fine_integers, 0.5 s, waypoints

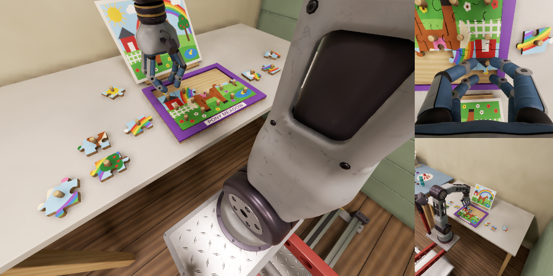R 693 4 76, 1 0 -100, 2 100 0, 21, tips 18 -19 146, 18 18 146, -18 18 146, -18 -18 146. Base. Camera 301 146 328, 49 -36 -79, -59 -81 0
69259,367,7607,310,31344,-50,2098,1831,-1857,14610,1842,1841,14619,-1842,1768,14620,-1842,-1754,14638,0,0,0

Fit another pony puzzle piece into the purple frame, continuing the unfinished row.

62272,19431,7674,1288,31390,-48,2086,1831,-1852,14613,1842,1897,14605,-1842,1701,14619,-1842,-1763,14633,-2,-4,0
